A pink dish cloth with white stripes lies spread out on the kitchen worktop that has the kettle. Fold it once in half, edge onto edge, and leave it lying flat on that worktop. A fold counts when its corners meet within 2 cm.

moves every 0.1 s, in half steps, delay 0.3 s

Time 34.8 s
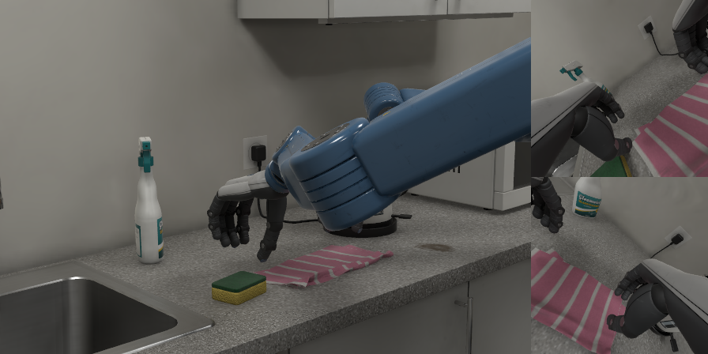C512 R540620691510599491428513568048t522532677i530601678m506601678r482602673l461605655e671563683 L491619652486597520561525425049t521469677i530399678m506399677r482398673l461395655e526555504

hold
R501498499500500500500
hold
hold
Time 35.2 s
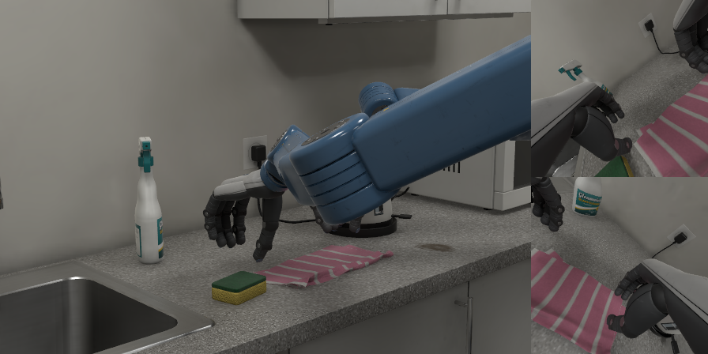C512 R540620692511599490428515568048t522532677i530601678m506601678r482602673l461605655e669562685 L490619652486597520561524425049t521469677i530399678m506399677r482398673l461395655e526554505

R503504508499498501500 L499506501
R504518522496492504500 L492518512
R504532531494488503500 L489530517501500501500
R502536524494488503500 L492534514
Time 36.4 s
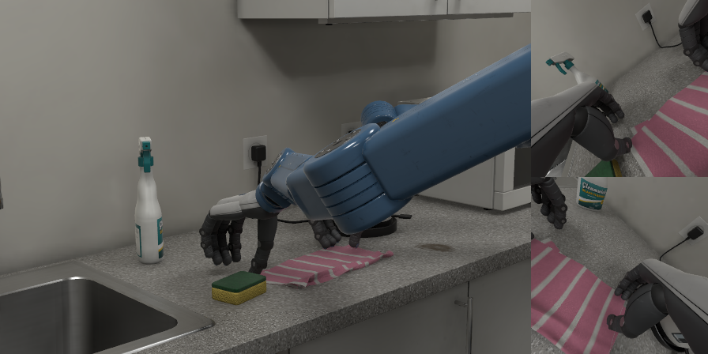C512 R540631697510599487422516561048t522532677i530601678m506601678r482602673l461605655e671564683 L487630656486597520561525425048t521468677i530399678m506399677r482398673l461395655e531558511

Ri500501500
R503500497 Lt501500500
hold
hold
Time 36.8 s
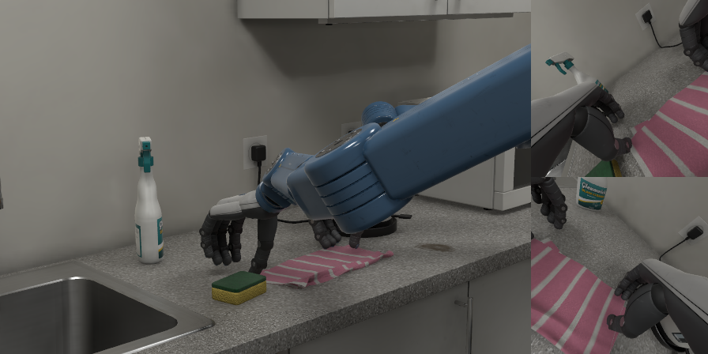C512 R540631697509599487422515561048t522532677i530600678m506601678r482602673l461605655e671564683 L487630656486597520561525425048t521468676i530399678m506399677r482398673l461395655e531558511

Rm500500501 L501500501
R504500498500502500500 L499500504
R506500500500504500500 L498500509
R509500502500506500500i500502500 L495498512t500501500
R509500502499506499500 L494496516
R510500501499506499500m499502500 L494496516t500502501
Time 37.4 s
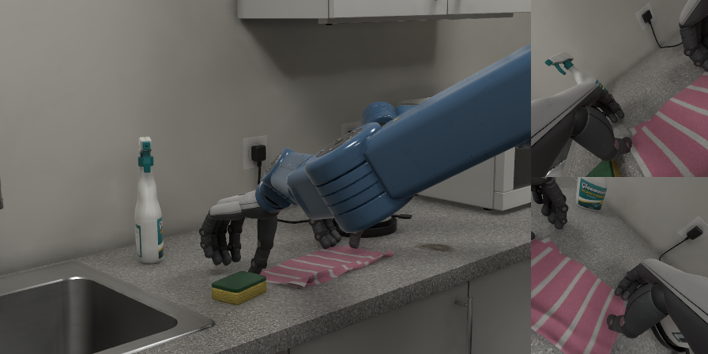C512 R540631698509599488423515562048t522532677i530601678m506601678r482602673l461605655e671564682 L487630657486597520561525425048t521467676i530399678m506399677r482398673l461395655e531558512

R510500501500506500500 L496496516
R510500501500506500500 L496496510
L497496506
Rm500501501 Lt501500500
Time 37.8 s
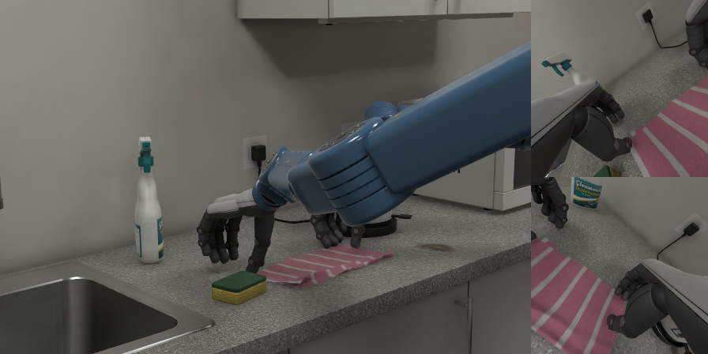C512 R541631698509599487425515565048t522532677i530602678m506600678r482602673l461605655e672565681 L486630660486597520561524425049t521468676i530399678m506399677r482398673l461395655e532556516

Ri500500501
Lt500499499
hold
L503498500
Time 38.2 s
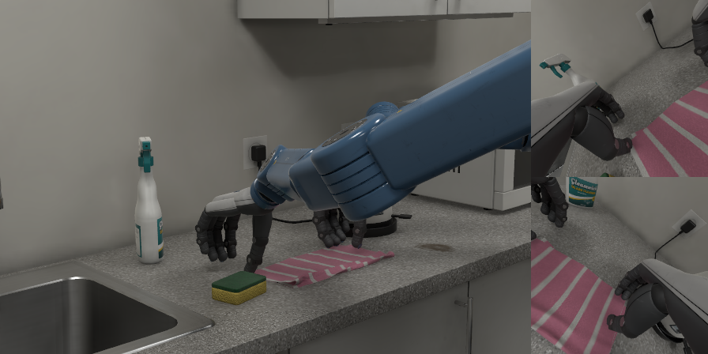C512 R541631699508599486427515567049t522532677i530602678m505601678r482602673l461605655e673566681 L485629662486597520561525425049t522469677i530399678m506399677r482398673l461395655e533556518

R504500498501502499500i500500499 L500498503501502499500
R506500500503502497500 L499500507501504499500
R504500501504504496500m501501500 L496500510503504500500
R504500501504504496500 L496500513503506500500
R504500501504506496500 L496500513
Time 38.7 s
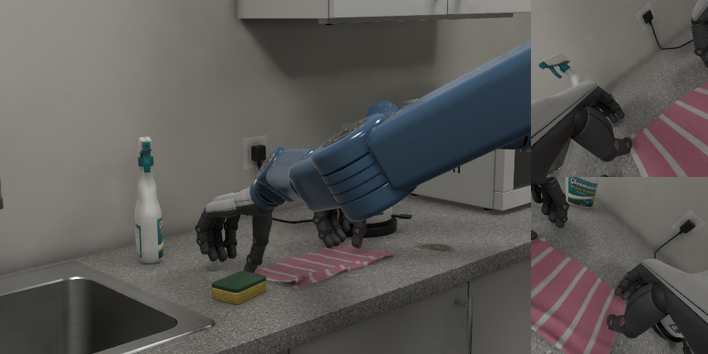C512 R542631699508599487427515567048t522532677i530601678m505601678r482602673l461605655e673566681 L485630662486597521560525424049t522468676i530399678m506399677r482398673l461395655e534556518

R504500501506506497500 L496498513503504500500
R504500501506504497500i500500501 L500496511503504500500t500501501
R504500498504502496500m499500500 L499496507501504501500
Ri500501501 L500496503
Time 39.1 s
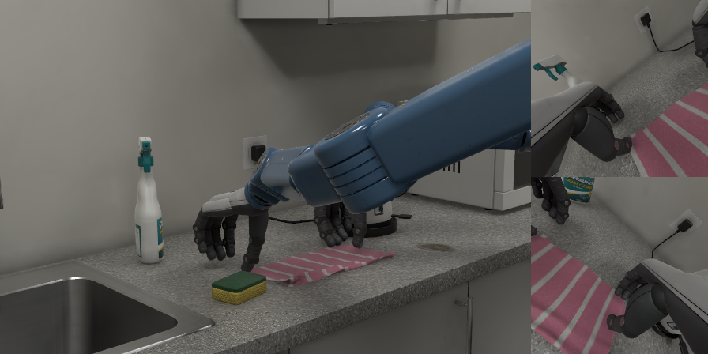C512 R542631699510599490430515570048t522532677i530601677m506602678r482602673l461605655e671566681 L484630666488597522558525422048t521468676i530399678m506399677r482398673l461395655e534554522

hold
R504500498500500500500i500502500
hold
Ri500503500
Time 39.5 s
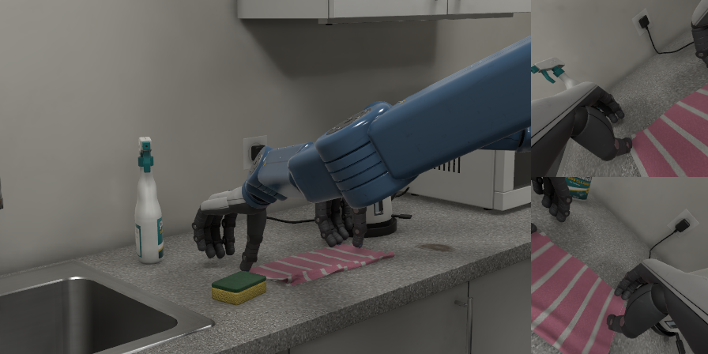C512 R542631700512599492431514572048t522532677i530600678m505602678r482602673l461605655e670566681 L483630667488597523556525421049t521469677i530399678m506399677r482398673l461395655e535553524

L504492496
L507476493
L515462484
L527454473
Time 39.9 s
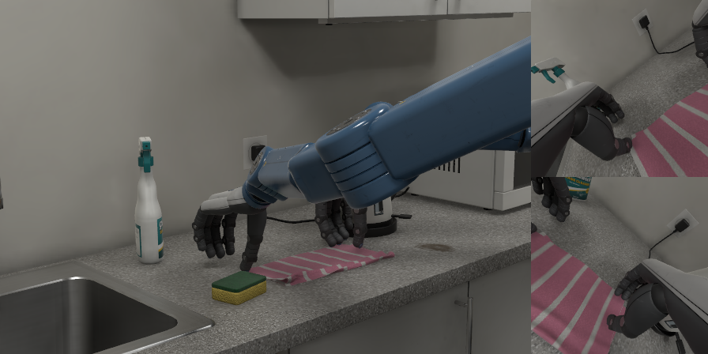C512 R543631700511599492431513572048t522532677i530600678m505602678r482602673l461605655e671566681 L483630667488597523556526421049t521468677i530399678m506399677r482398673l461395655e535553524

Ri500503501 L539454460499498499500
L549452453499496499500e474500449
L552456450497496500500
L548464454
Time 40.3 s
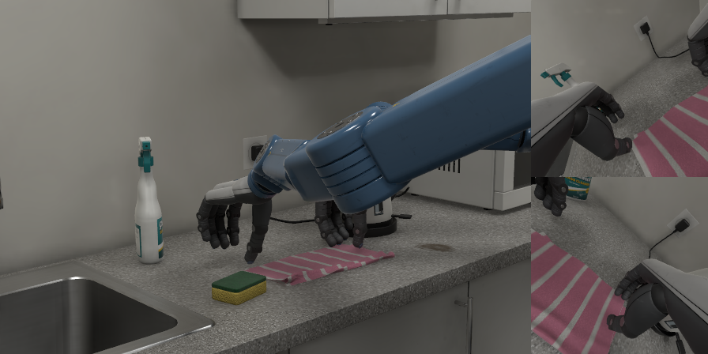C512 R543631700511599492431514571048t522532677i530600678m505602678r482602673l461605655e671566681 L487623664487596523556526422049t521469677i530399678m506399677r482398673l461395655e532553518

L540470463496498499500
L529478472
L520484481
hold
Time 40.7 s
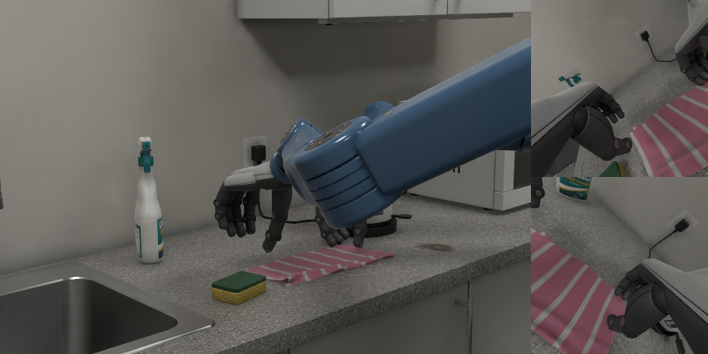C512 R543631700511599492431513572049t522532677i530601678m505602678r482602673l461605655e671566681 L496614655486596523558527423049t521469677i530399678m506399677r482398673l461395655e527555506

hold
hold
Ri501503500
hold
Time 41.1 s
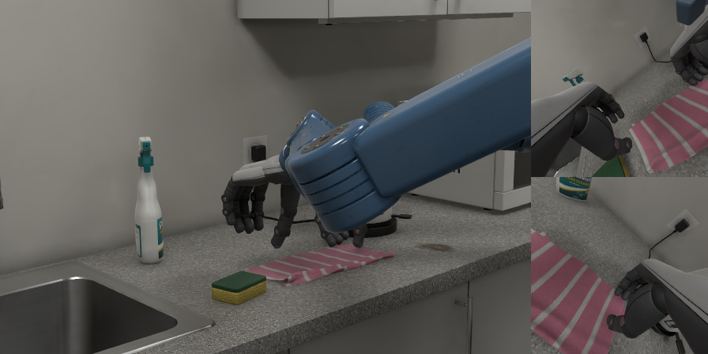C512 R543631700511599492431513572048t522532677i530601678m505602678r482602673l461605655e671566681 L499612651486597521559525423049t521469677i530399678m506399677r482398673l461395655e526555502

R507500495499502499500
R511500494500504500500i500503501
R514500491500506500500
R517500491500506500500
R517500491499506499500
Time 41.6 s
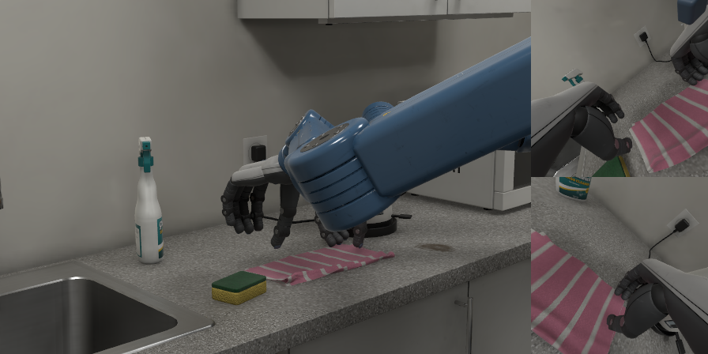C512 R543631700511599492432514572049t522532677i530602678m505602678r482602673l461605655e671566681 L499612652487597521559525423049t521469677i530399678m506399677r482398673l461395655e525555502

R515498492i500499500
R510498495500502497500
Ri499498500
hold
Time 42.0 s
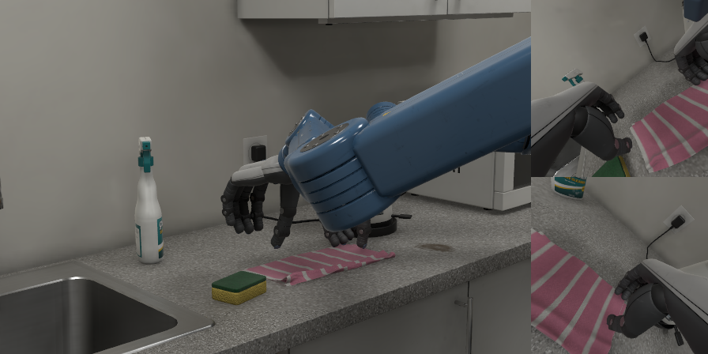C512 R545631699510599492435513575050t522532677i530604679m505602678r482602673l461605655e673567679 L499612651487597521559525423049t521469677i530399678m506399677r482398673l461395655e525555502

Ri499498500
R503498497
R506500497500502500500i500499499
R508500497500504500500
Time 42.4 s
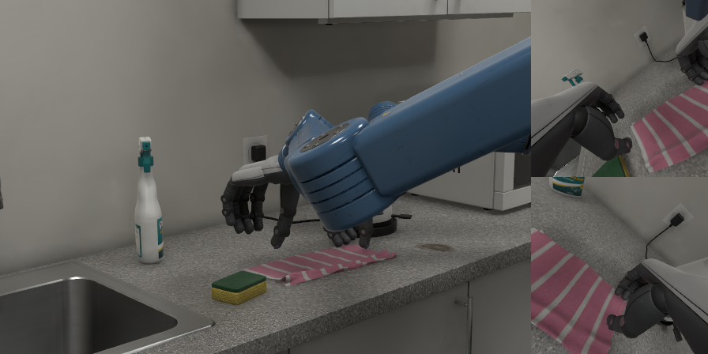C512 R546631698511599492436514575049t522532677i530602679m505602678r482602673l461605655e673567679 L499612652487597521559525423049t521469677i530399678m506399677r482398673l461395655e525555502

R513498498501506499500
R515498498503506500500i501501500
R513498498503506500500
hold
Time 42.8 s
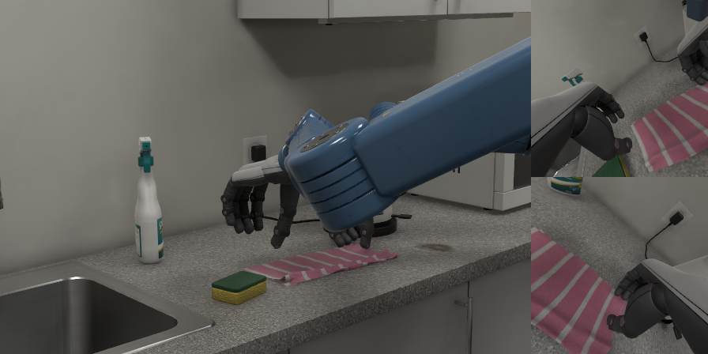C512 R547631698511599491437514576048t522532677i529600678m505602678r482602673l461605655e674568678 L499612652487597521559525423049t521469677i530399678m506399677r482398673l461395655e525555502

hold
R501498499
hold
Ri499500501
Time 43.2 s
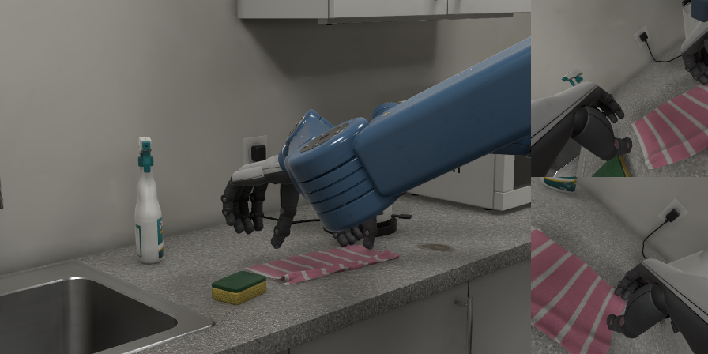C512 R549631698511599492439513579048t522532677i530601678m505602678r482602673l461605655e675569677 L499612651487597521559525423049t521469677i530399678m506399677r482398673l461395655e525555502

R500490497
R494482497
R479480497497506503500
R463486496495512509500
R460496493
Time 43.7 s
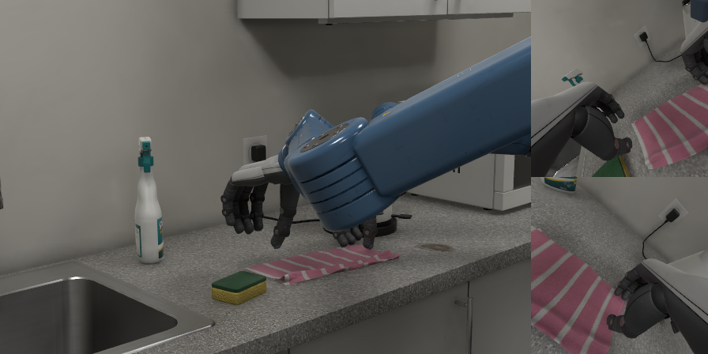C512 R549631698511599492439513578048t522532677i530601678m505602678r482602673l461605655e675569677 L499612652487597521559525423049t521469677i530399678m506399677r482398673l461395655e525555502

R469506496497504503500
R484504496
hold
R503498497501500501500
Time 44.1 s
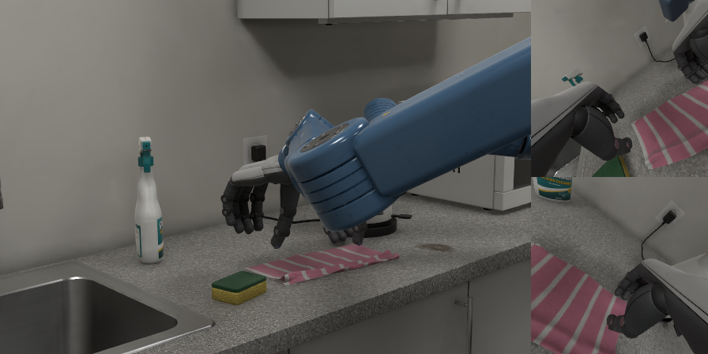C512 R542629698507599489443513581048t522532677i529601679m505602678r482602673l461605655e670571677 L499612652487597521559525423049t521469677i530399678m506399677r482398673l461395655e525555502

R503498497
hold
R503498497
R504504496
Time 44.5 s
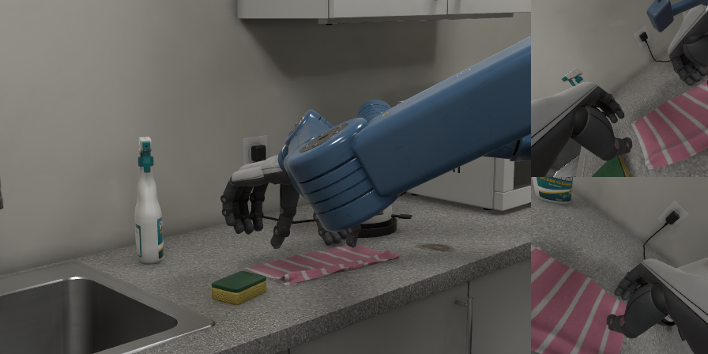C512 R540629698507599489444513581048t522532677i529601679m505602678r482602673l461605655e667572678 L499612652487597521559525423049t521469677i530399678m506399677r482398673l461395655e525555502

R504506496
hold
R506500497
R508498494501502501500
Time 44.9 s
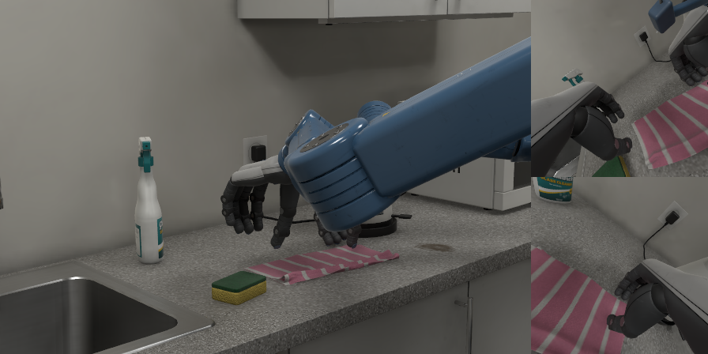C512 R540630697507599489443513582048t522532677i529601679m505602678r482602673l461605655e668572677 L499612652487597521559525423049t521469677i530399678m506399677r482398673l461395655e525555502

R511500491
R514500491500504500500
R515500489500504500500
R515500489500504500500i501500499
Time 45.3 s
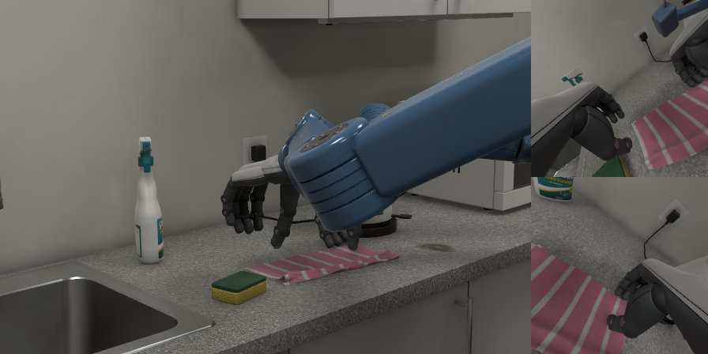C512 R541631697506599489444512582048t522532677i529601679m505602678r482602673l461605655e668573677 L499612652487597521559525423049t521469677i530399678m506399677r482398673l461395655e525555502

R515498489500504500500
R514498491499504499500
R511498494
R507498495m500499500
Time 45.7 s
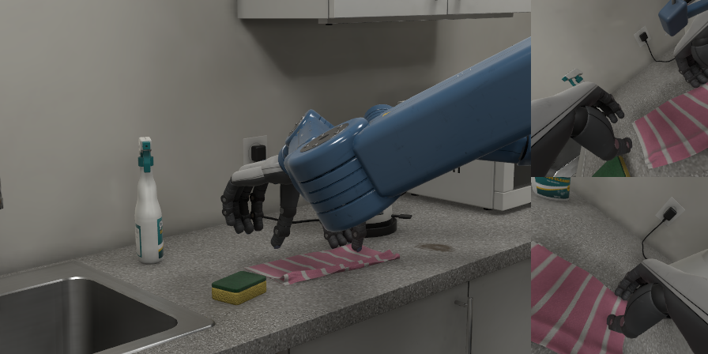C512 R543631695506599490446512583048t522532677i529601678m505602678r482602673l461605655e671574675 L499612652487597521559525423049t521469677i530399678m506399677r482398673l461395655e525555502

hold
Rm501500500
hold
R501496499t500498500i500502500m501502500r500502500l500502500
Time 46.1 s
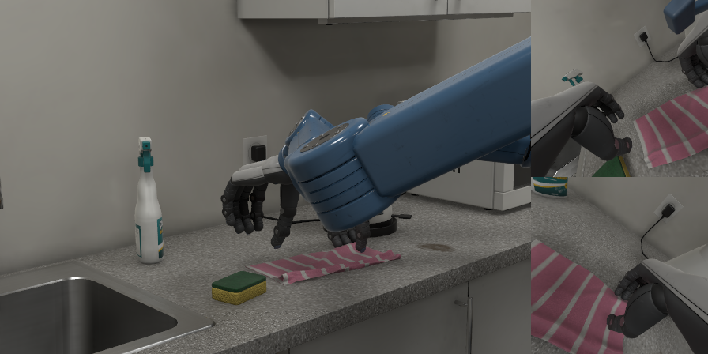C512 R545631694506599489447512584048t522532677i530601678m505601678r482602673l461605655e672574674 L499612652487597521559525423049t521469677i530399678m506399677r482398673l461395655e525555502

R501484499t500495500i500506500m500507500r500505500l500506500
R503468497t500492500i500509500m500511500r500508500l500508500
R508450494503500503500m499507500
R517438491507496504500
R529432486513492507500l500501500e537478499
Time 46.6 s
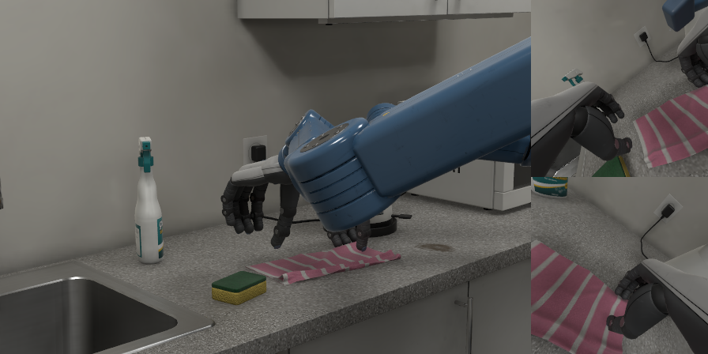C512 R545630694506599489447513584055t521529677i530605678m506605678r482606673l461609655e672574674 L499612652487597521559525423049t521469677i530399678m506399677r482398673l461395655e525555502

R539430481516490509500m500499500e552476491
R540438480516490509500e555480485
R536448482513492509500e547486484
R526460486510494507500
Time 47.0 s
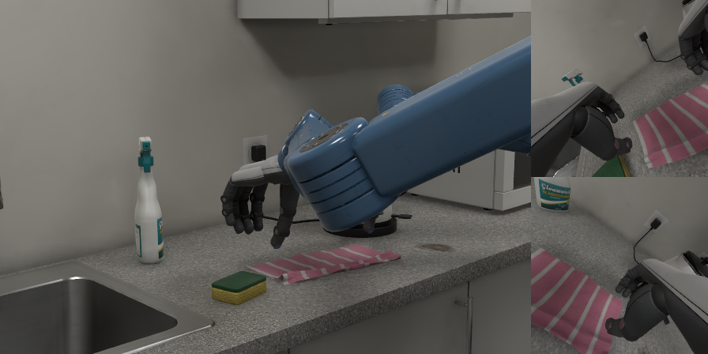C512 R548618693502600495444505583065t521524677i530610678m505610678r482610673l461613655e676571674 L499612652487597521559525423049t521469677i530399678m506399677r482398673l461395655e525555502

R519470491509494505500
R511482494
hold
hold
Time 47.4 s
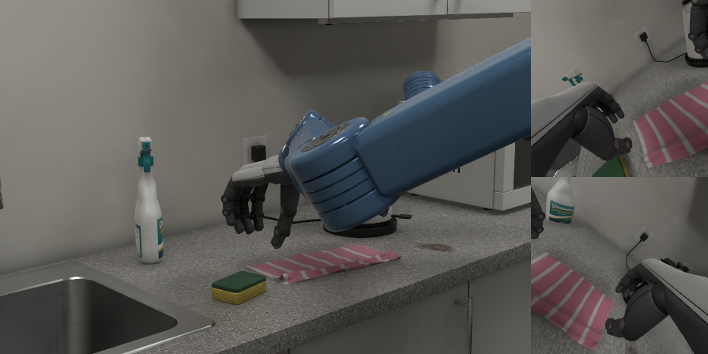C512 R554608690496600505440494580065t521523677i530610678m506610678r482610673l461613655e687568670 L499612651487597521559525423049t521469677i530399678m506399677r482398673l461395655e525555502

hold
hold
R503488497499500499500t500498500i500501500m500502500r500502500l500502500 L505482491t500501499i500499500m500498500r500499500l500499500
R504478498t500495500i500505500m500505500r500505500l500506500 L508466486499498499500t500504499i500496500m500495500r500495500l500495500
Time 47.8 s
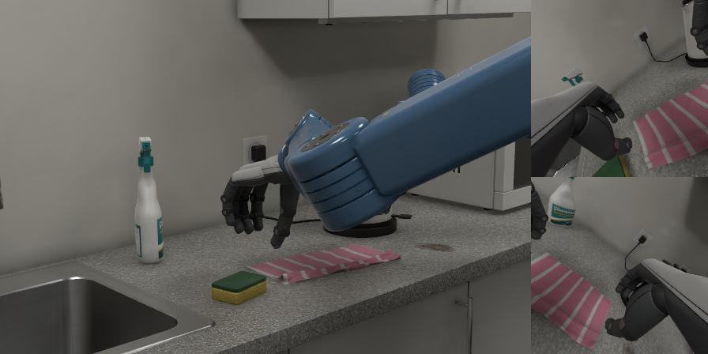C512 R555607690495600506439493579065t521523677i530610678m506610678r482610673l461613655e689567669 L499612652487597521559525423049t521469677i530399678m506399677r482398673l461395655e525555502

R504468501497500497500t500493500i500507500m500507500r500507500l500507500 L511446480t500508500i500492500m500492500r500492500l500492500e483472492
R504462501496500496500 L512438475497500497500t500510500i500490500m500490500r500490500l500492500
R503460503496500496500m500503500 L513436474496500499500t500511500i500489500m500489500r500489500l501493500
R504464501496500496500l500501500 L512442478496500499500t500508500i500492500r500492500l501495500
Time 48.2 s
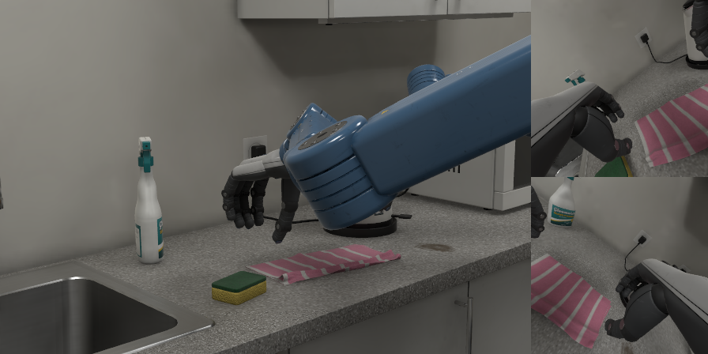C512 R556604690496600505439494579071t521520677i530613678m506613678r482614673l461617655e689567670 L500608650487597520560524424054t521471676i530396678m506396678r482395673l461392655e525554501

R504472501496500496500 L511454483t500505500l500495500
R503478500e488488519 L508464486497500497500l499496500
R504488498499500499500 L505478491l499497500
L504490496
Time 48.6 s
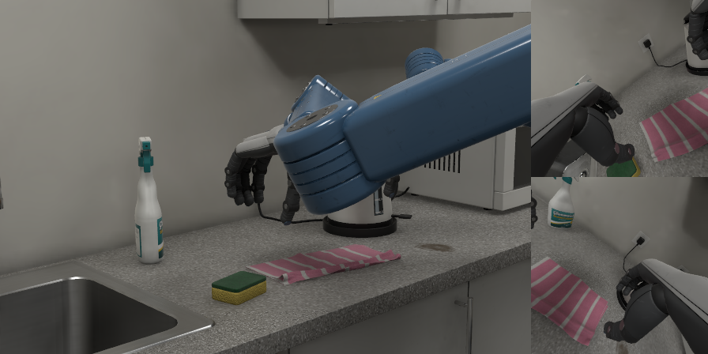C512 R556597691499600502439498579079t521516677i530617678m505617678r482618673l461621655e686565673 L502597646487597519560523423078t521483676i530384678m506384678r482383673l462383655e521548498

hold
hold
hold
hold
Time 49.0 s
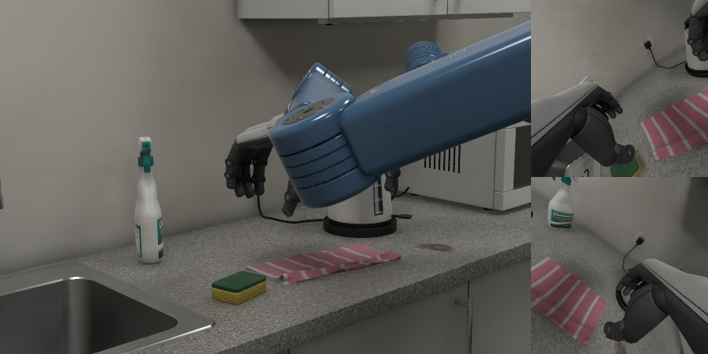C512 R556596691500600500439499579080t521516677i530617678m505617678r482618673l461621655e685564675 L502593644488598518560521423080t521484676i530383678m506383678r482382673l461380655e519546497

hold
hold
hold
hold
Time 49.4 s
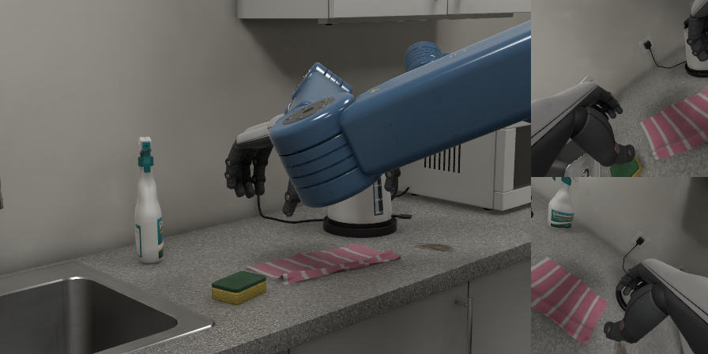C512 R556596691500600500439499579080t521516677i530617678m505617678r482618673l461621655e685564675 L502593644488598518560521423080t521484676i530383678m506383678r482382673l461380655e519546497

hold
hold
hold
hold
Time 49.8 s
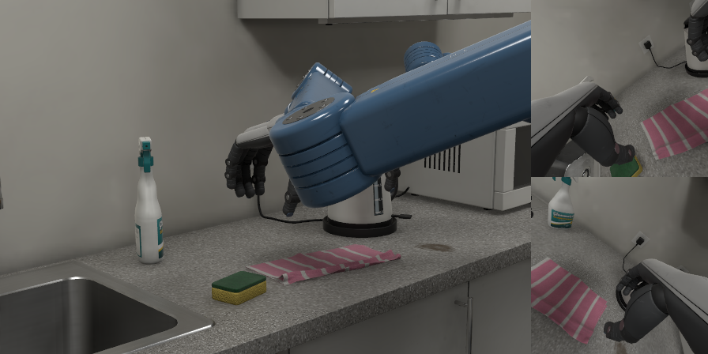C512 R556596691500600500439499579080t521516677i530617678m505617678r482618673l461621655e685564675 L502593644488598518560521423080t521484676i530383678m506383678r482382673l461380655e519546497

done
